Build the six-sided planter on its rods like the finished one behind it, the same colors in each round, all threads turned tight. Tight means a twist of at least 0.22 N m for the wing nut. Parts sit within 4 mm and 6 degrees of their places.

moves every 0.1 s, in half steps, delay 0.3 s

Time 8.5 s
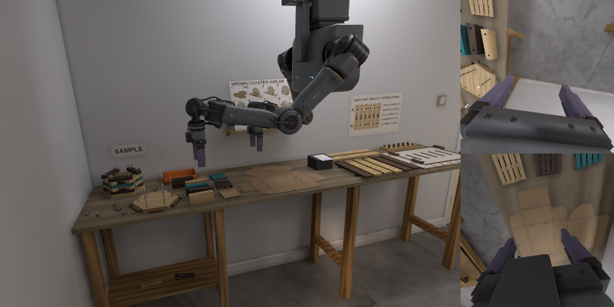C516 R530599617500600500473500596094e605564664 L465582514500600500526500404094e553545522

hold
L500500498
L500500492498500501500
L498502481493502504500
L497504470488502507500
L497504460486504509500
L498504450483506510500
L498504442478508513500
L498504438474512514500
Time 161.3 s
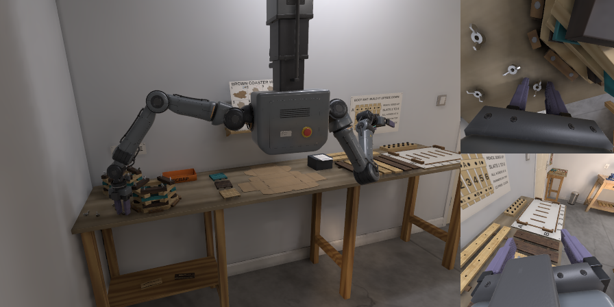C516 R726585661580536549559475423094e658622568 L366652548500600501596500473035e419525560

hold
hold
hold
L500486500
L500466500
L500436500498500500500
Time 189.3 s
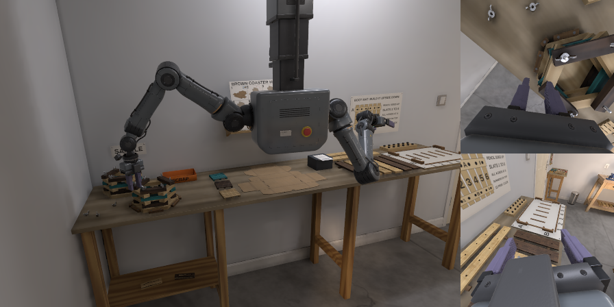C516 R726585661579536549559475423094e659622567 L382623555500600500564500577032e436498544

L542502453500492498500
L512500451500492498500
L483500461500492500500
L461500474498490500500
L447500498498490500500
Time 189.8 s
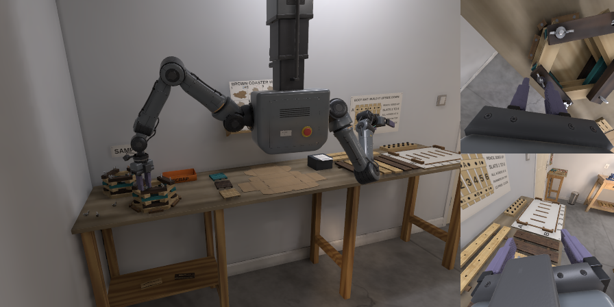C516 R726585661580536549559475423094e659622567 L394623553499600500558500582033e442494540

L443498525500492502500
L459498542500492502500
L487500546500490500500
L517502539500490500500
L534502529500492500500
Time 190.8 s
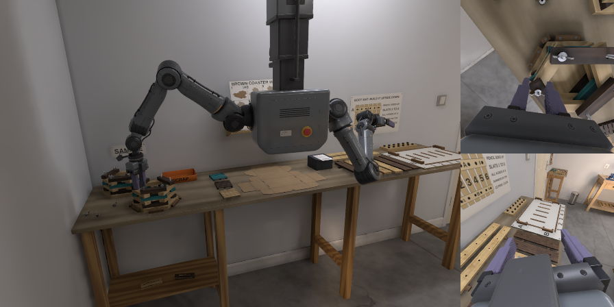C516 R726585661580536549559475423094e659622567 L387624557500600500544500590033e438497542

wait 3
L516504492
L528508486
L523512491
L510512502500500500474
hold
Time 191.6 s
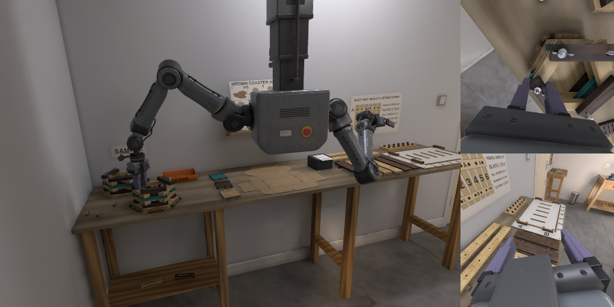C516 R726585661579536549559475423094e659622567 L389624556500600500544500590033e439497541

hold
hold
hold
hold
hold
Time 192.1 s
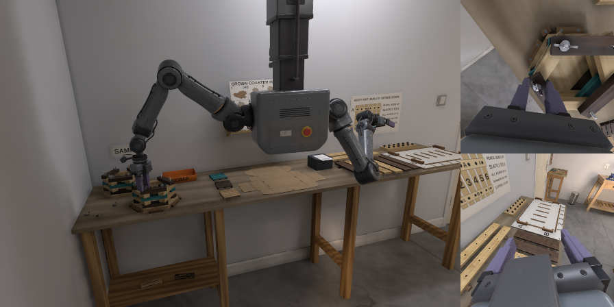C516 R726585661579536549559475423094e659622567 L391626556500600500544500590028e439497540

hold
L500500500500504500500
L500500500500528500500
L500500500500556500500
L500500500500586500500e499492522
L500500500500604500500
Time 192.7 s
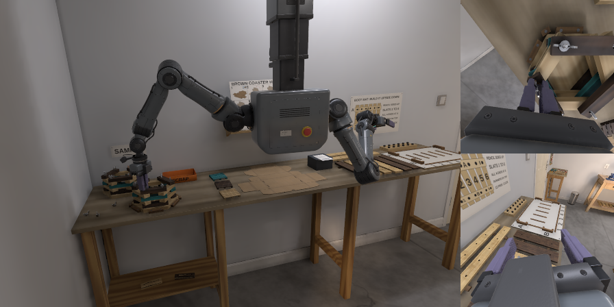C516 R726585661579536549559475423094e659622567 L391626556500600500544500590014e439497540

L500500500500598500500
L500500500500582500500
L500500500500564500500
L500500500498548500500
L500500500498534500500
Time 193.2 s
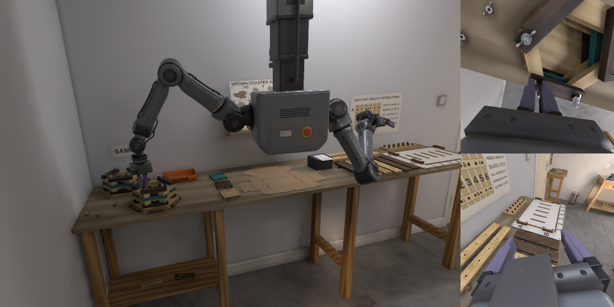C516 R726585661580536549559475423094e659622567 L391626556500600500592500540014e438494547

L500500500500524500500
L500500498500514502500
L500500498
hold
hold
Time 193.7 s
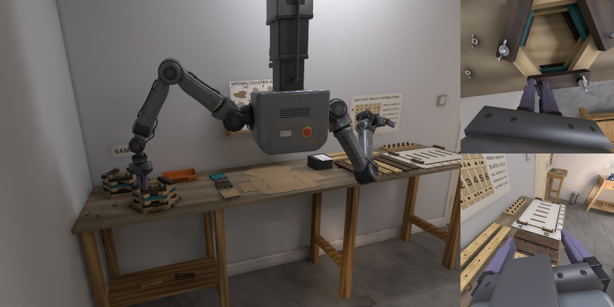C516 R726585661580536549559475423094e659622567 L391626556500600501600500493015e438493552

L500500498500504500520
hold
hold
hold
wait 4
L500494502
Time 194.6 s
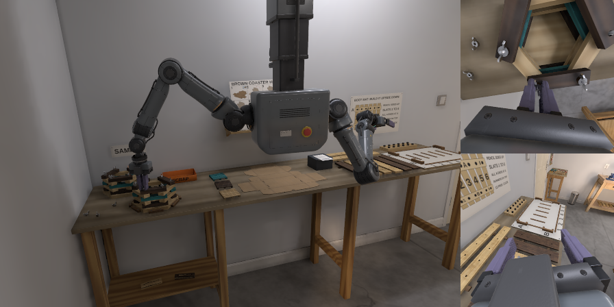C516 R726585661579536549559475423094e659622567 L391626556500600500600500491015e438493552

L500482500
L486468505
L464456512500502500500
L435462521500504500497
L407482529500506500500
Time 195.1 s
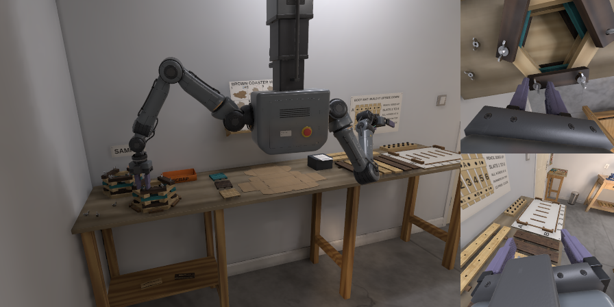C516 R726585661579536549559475423094e659622567 L391624556500600500599500490035e439492552

L393498536500508500500
L388502537500508500500
L391516534500508502500
L397538533500506502500
L419562528500506502500
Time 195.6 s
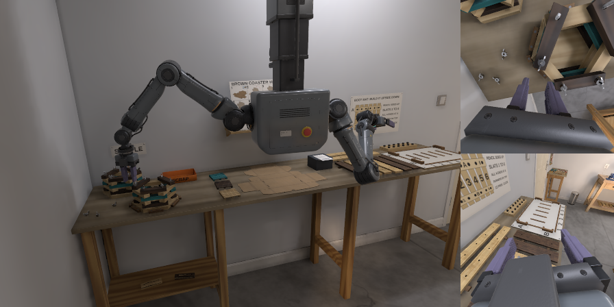C516 R726585661580536549559475423094e659622567 L371617563500600500599500485032e434497558

L448584518
L473588508
L489576502
L496554499
L498536500
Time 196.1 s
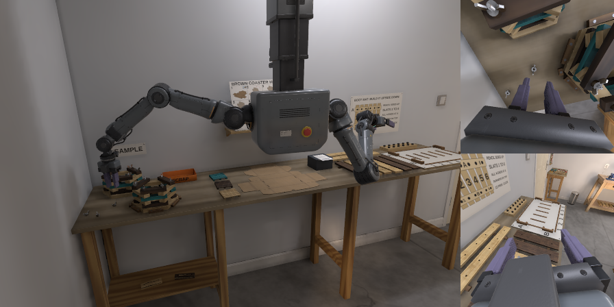C516 R726585661580536549559475423094e659622567 L348627571500600500598500479032e420521566

L500518500
L500508500
hold
L500500500
hold
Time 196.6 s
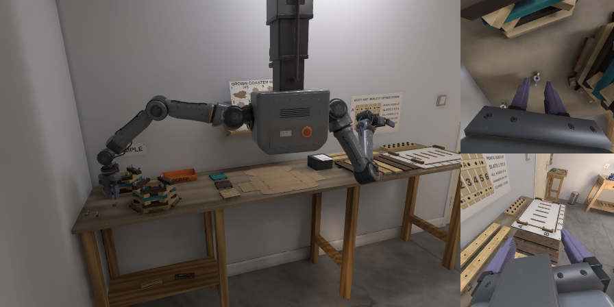C516 R726585661580536549559475423094e659622567 L346643571500600500598500479032e417532566

hold
L500514502
L500532502500502500500
L500542500
L500540500
L500528500
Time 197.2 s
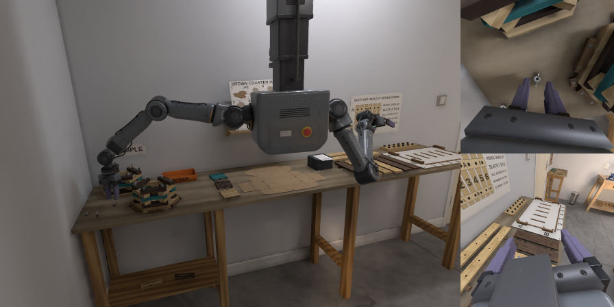C516 R726585661579536549559475423094e659622567 L346644571499600500598501479032e417533566

L500514500500500500476
L498504501
hold
L500502500
hold
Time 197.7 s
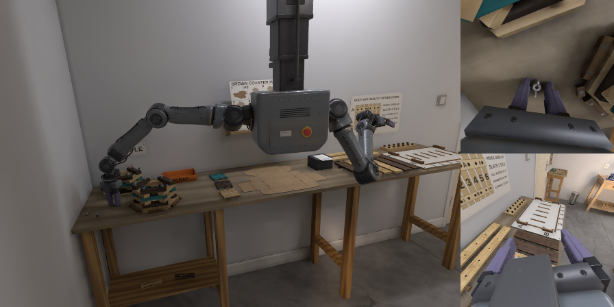C516 R726585661580536549559475423094e659622567 L346653571500600500598500479032e416541566

hold
hold
hold
L500486500
L500466500
L500434502
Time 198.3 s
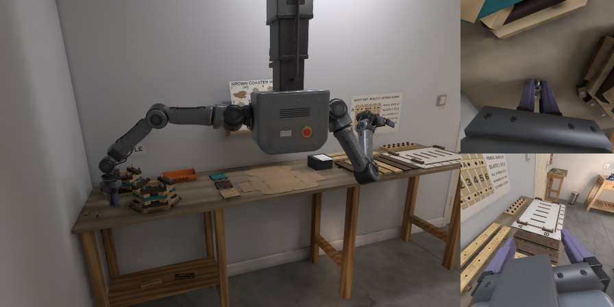C516 R726585661579536549559475423094e659622567 L346653572500600500598500479015e416541566

L502406500500498498500
L511386505500482498500
L524384512500462500500
L542406522500430500500e532416477
L558436532500402498500e531438464
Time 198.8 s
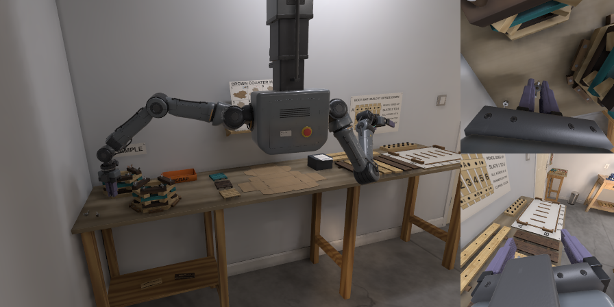C516 R726585661579536549559475423094e658622567 L346636572500600500598500481015e417529567

L567466539500392498500e524460460
L567484539499390498500e517480457
L567494539500390498500e511494455
L567498539500390498500
L563500536500394498500
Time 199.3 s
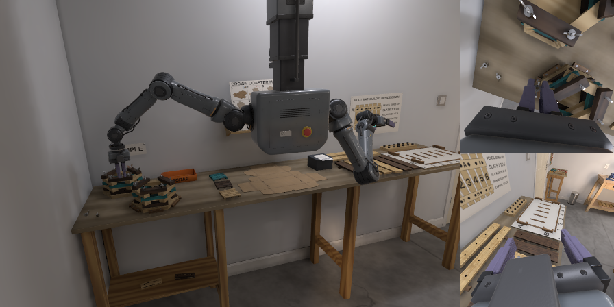C516 R726585661579536549559475423094e658622568 L358617578499600500587501549015e426509559

L558500534500400500500
L548504530500416500500
L540508524500434498500
L523516514500460498500
L511520505500482500500
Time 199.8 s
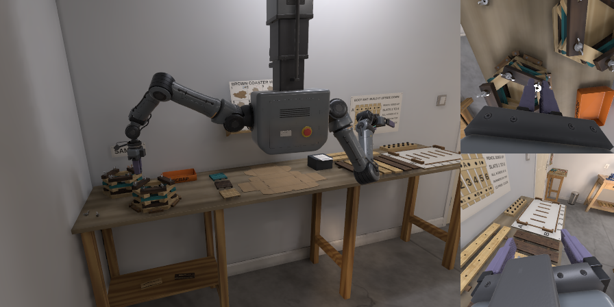C516 R726585661579536549559475423094e659622567 L377616589499600500496500600015e428509547

L504514501500492500500
hold
hold
hold
hold
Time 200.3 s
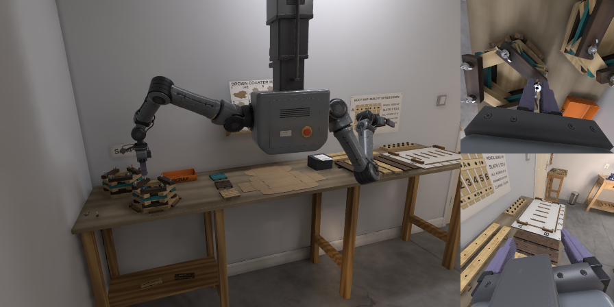C516 R726585661580536549559475423094e659622567 L382620592500600500469500595015e427512544

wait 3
L500504500
L500506500500506500500
L500508500500518500500
L500508502500536500500
L500506502500558500500
L500504500500572500500
L500504500500576500500
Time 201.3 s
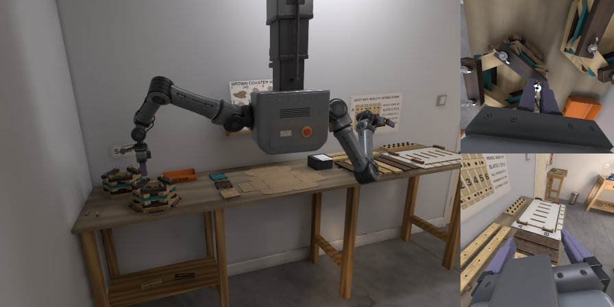C516 R726585661579536549559475423094e659622567 L382621592500600500476500597015e427513545

L500504500500560500500
L500508500500528500500
L500510500
L500512500
L500512500
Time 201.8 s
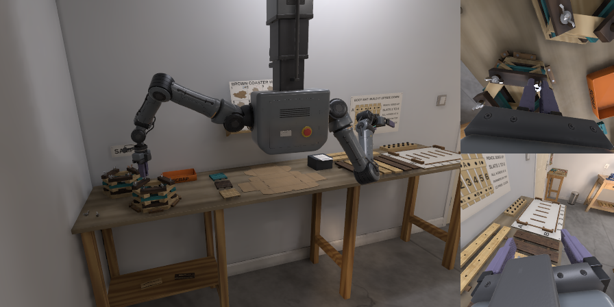C516 R726585661580536549559475423094e659622567 L382623592500600500535500594015e427509549

L500512500
L500500500
hold
hold
hold
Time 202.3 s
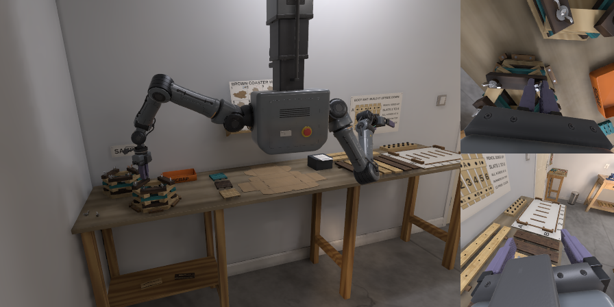C516 R726585661579536549559475423094e659622567 L382625592500600500538500593015e427511549

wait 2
L500500500500534500500
L500500500500568500500
L500500500500580500500
L502500500500578500519
L502500500500556500500
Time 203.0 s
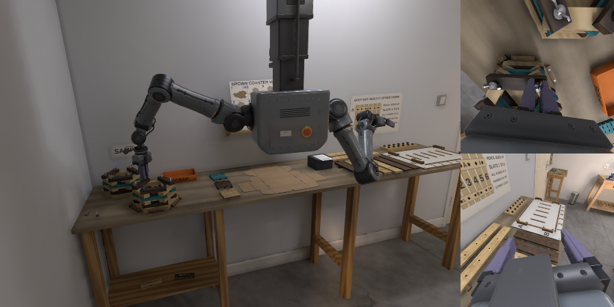C516 R726585661579536549559475423094e659622567 L382625592500600500547500588014e427510550

L500500500500532500500
hold
hold
L500500500500500500500
hold
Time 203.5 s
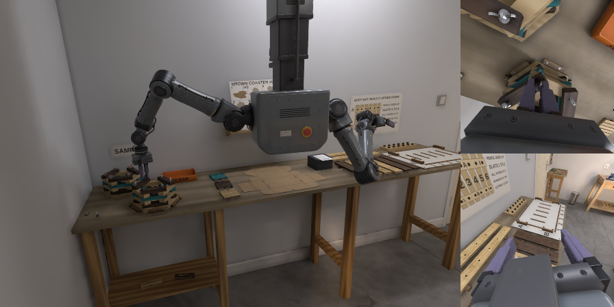C516 R726585661580536549559475423094e659622567 L382625592500600500588500547021e428506554

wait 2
L497490514500498500500
L495482530500496500500
L502488542500494500500
L517496541500494500500
L533500524500494500500
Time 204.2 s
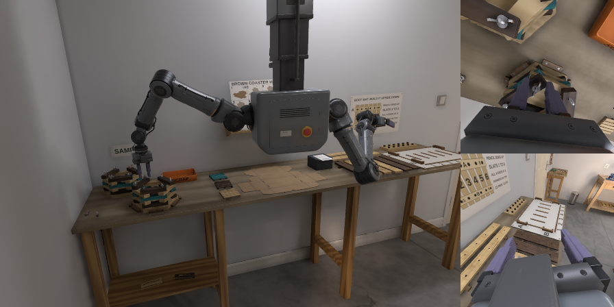C516 R726585660580536549559475423094e659622567 L381623594500600500588500547033e428506555

L543500502
L547502474500496500500
L539502450500494500500
L518502443500494498500
L489500452500494500500
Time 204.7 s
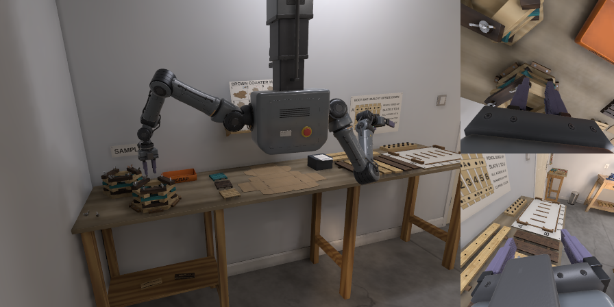C516 R726585661579536549559475423094e659622567 L389622600500600500586500551034e428505556

L465500473498494500500
L454500493498494500500
L451500523500494500500
L455500549
L477500560500496502500
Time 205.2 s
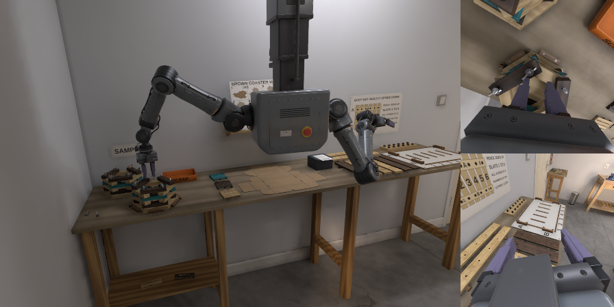C516 R726585661580536549559475423094e658622567 L388623589500600500583500556033e431502550

L506500551500494500500
L530500530
L547502511500496500500
L551502484500494500500
L546502455500494500500
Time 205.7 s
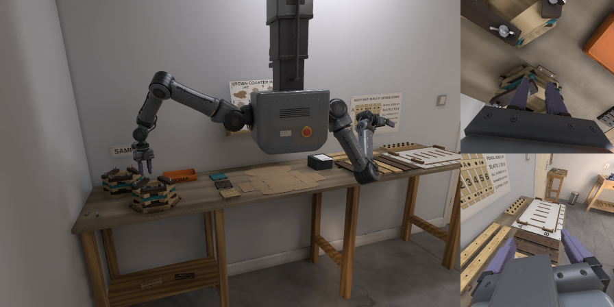C516 R726585661579536549559475423094e659622567 L382623600500600500580500560034e427508557

L522502444500494498500
L495500452
L471500468500496500500
L454500487500494500500
L447500516498494500500
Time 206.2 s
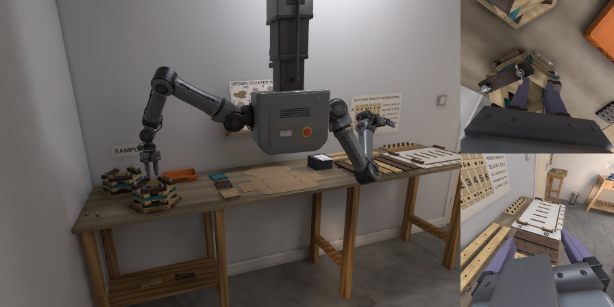C516 R726585661580536549559475423094e659622567 L392623592500600500577500563033e431503550

L450498544498494501500
L472498557501494502500
L500500551502494500500
L527502533500496500500
L543502517500496500500
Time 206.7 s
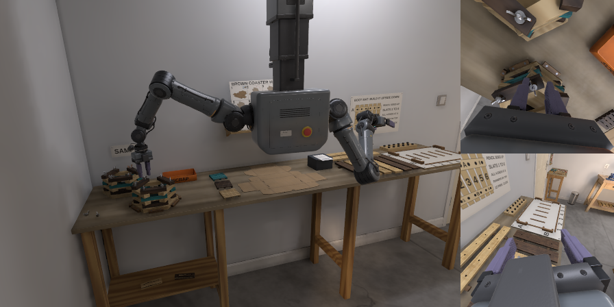C516 R726585661579536549559475423094e659622567 L380623596500600500574500567034e427507554

L552502490500496500500
L549502460500494500500
L531502448500494498500
L501500451500496498500
L473498467500496500500
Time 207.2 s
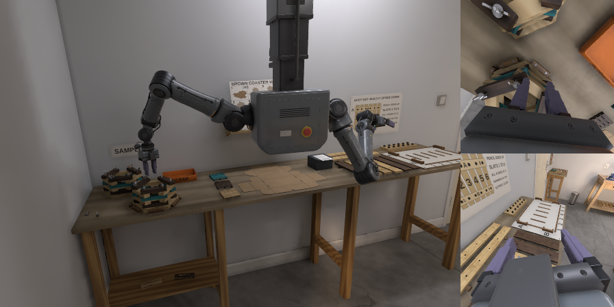C516 R726585661580536549559475423094e659622567 L388623600499600500571501570034e427507554

L457500483500494500500
L446500512500494500500
L446500536498494500500
L465498553500494502500
L494500552
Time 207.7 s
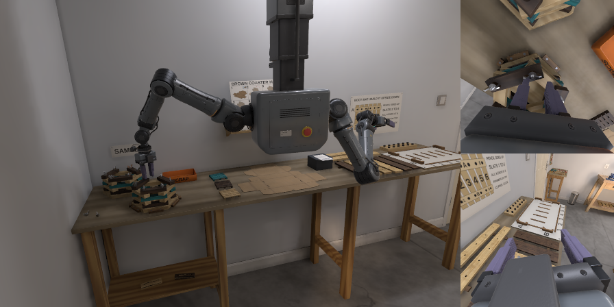C516 R726585661580536549559475423094e659622567 L387623591500600501568499573033e430505549

L522502536501496502500
L542502520502494500500
L555502495
L555502468500496498500
L536502453500494498500
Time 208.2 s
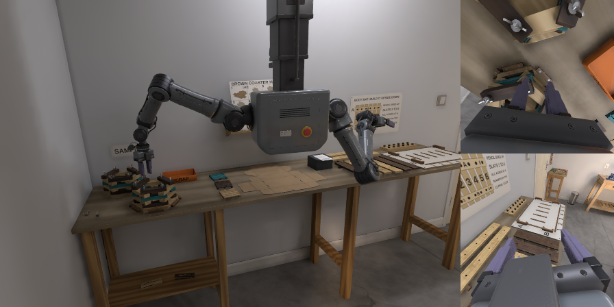C516 R726585661579536549559475423094e659622567 L383623601499600500563501577034e425510556

L505500452500494500500
L478500464500494500500
L462500477500494500500
L472500487
hold
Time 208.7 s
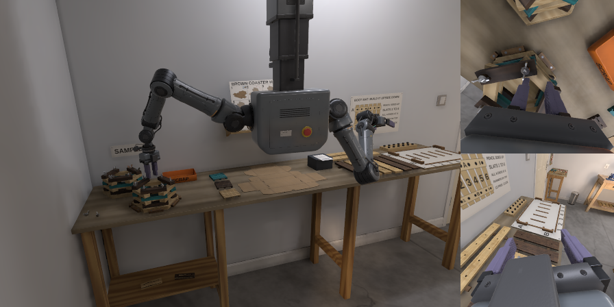C516 R726585661579536549559475423094e658622567 L390624593500600500560500580033e430505549

L496498499
hold
hold
hold
hold
hold
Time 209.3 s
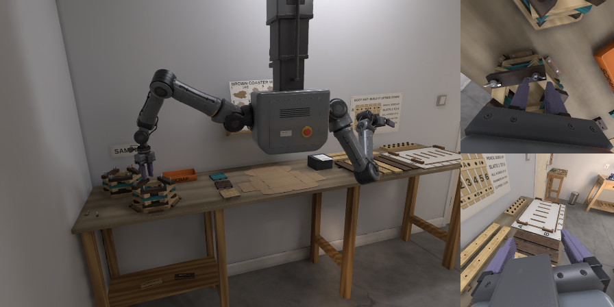C516 R726585661580536549559475423094e659622567 L386624590500600500558500581033e429506549

L483504510
L470508515
L475510508
L490510500500500500474
hold
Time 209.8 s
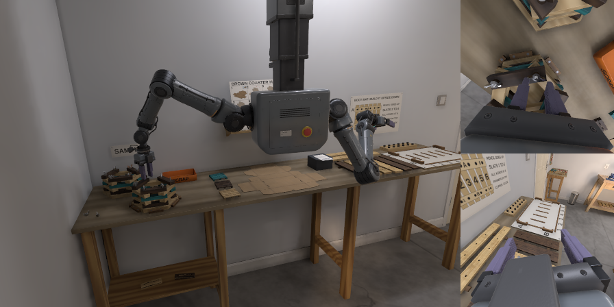C516 R726585660580536549559475423094e659622567 L385624591500600500558500581033e429507550

hold
hold
hold
hold
L500500500500506500500
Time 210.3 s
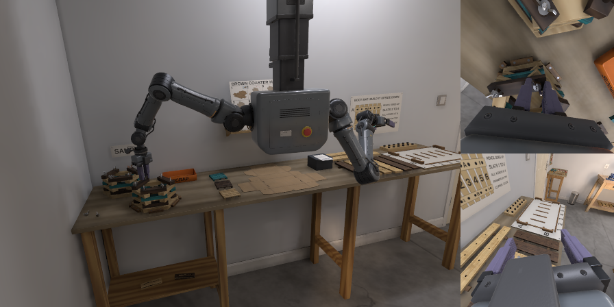C516 R726585661580536549559475423094e659622567 L382626592500600500558500581015e427509551

L500500500500530500500
L500500500500556500500
L500500500500584500500
L500500500500604500500
L500500500500598500500
